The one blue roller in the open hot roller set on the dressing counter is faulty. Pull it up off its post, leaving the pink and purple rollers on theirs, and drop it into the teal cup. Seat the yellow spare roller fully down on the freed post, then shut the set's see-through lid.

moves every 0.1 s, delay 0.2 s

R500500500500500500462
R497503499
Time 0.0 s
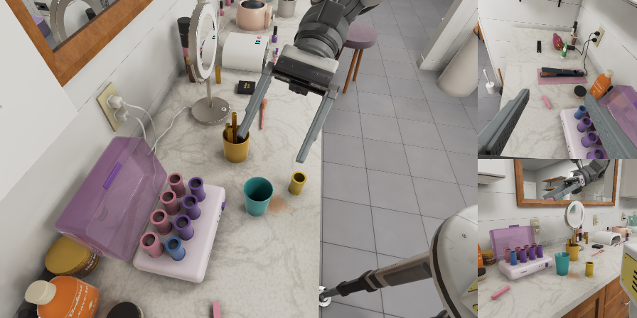C553 R514573309458549423410491543080e598490321

R493507497501502499500
R484515494502504497500
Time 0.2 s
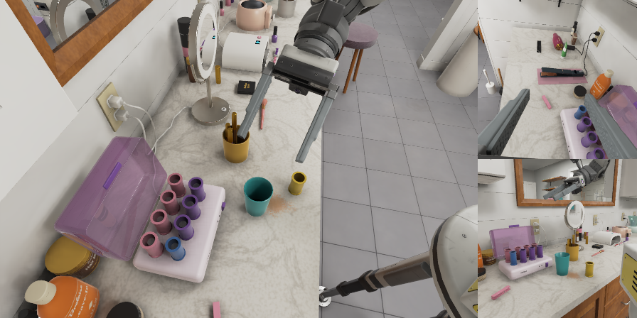C553 R514573309458549423410491543065e597491321

R475524491504507495500
R466533488506510493500
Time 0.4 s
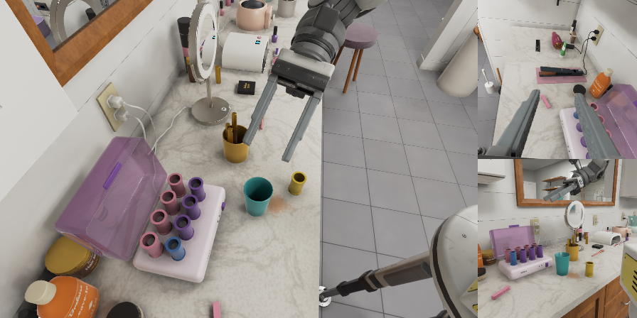C553 R511575308457551425411492545042e596491320

R461538487508513491500
R460539487508514490500
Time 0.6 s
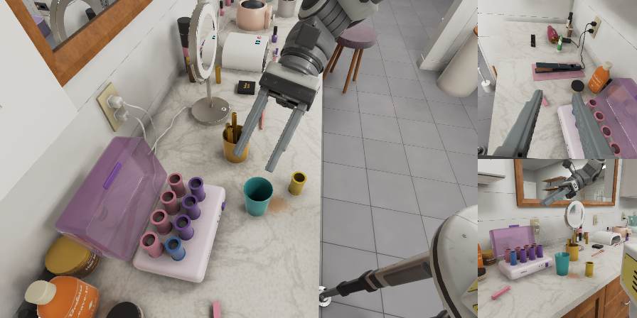C553 R504582306455555430414494550042e592493319

R461538488509515490500
R463538489509515489500
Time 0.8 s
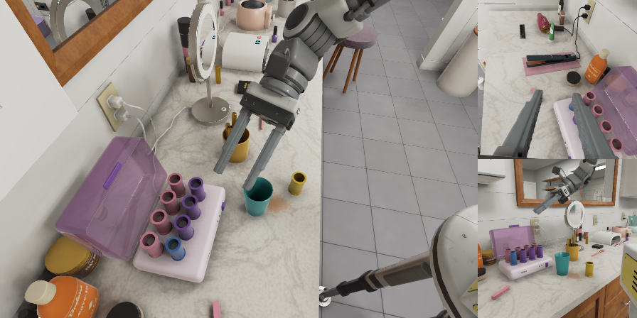C553 R496590303453562437418497558042e586496317

R464537489509516489500
R464539489509515490500
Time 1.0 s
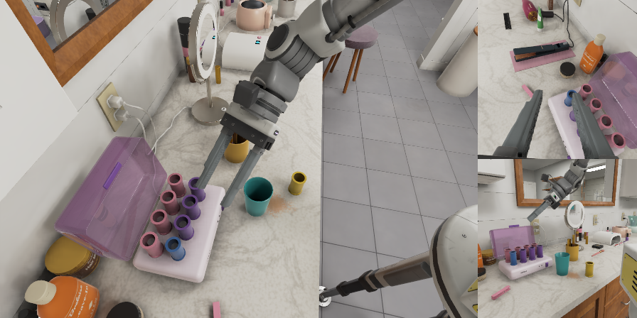C553 R489598300452569446425500566042e580498313

R466539490509514491500
R469540491508513492500
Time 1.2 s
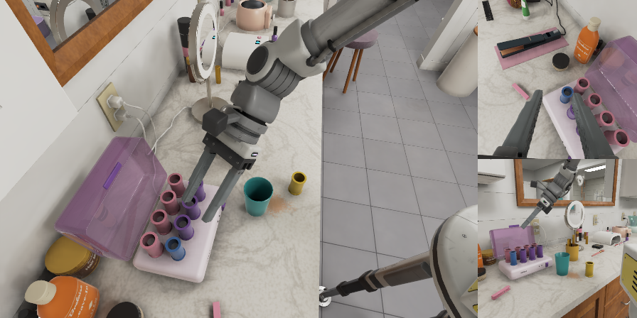C553 R481605298453576455432501573042e574502308

R473538492507511493500
R479531494505508495500
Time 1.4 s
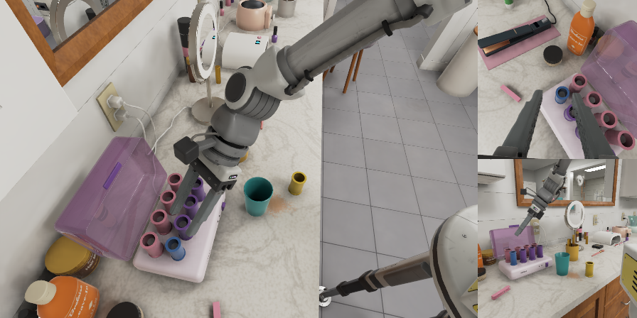C553 R475613296454581463438501579042e567506302

R485522495503506497500
R493512498
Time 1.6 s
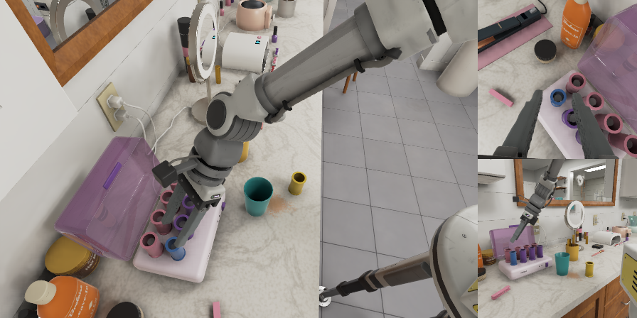C553 R470620294456584469443500582042e562512297

R498505500501501499500
hold
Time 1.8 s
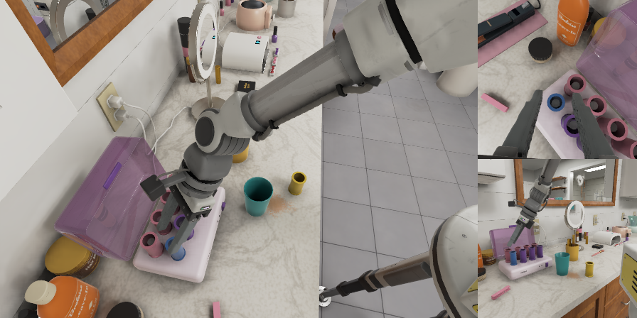C553 R469623294456585471445500584042e560514296

hold
R500500499
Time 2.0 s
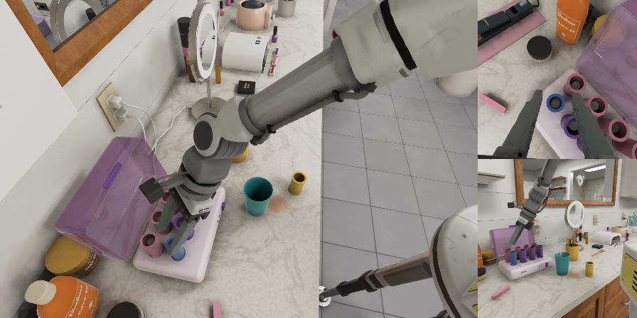C553 R468624294456585471445500584042e559514295

R500501499
R500506499
R500513499
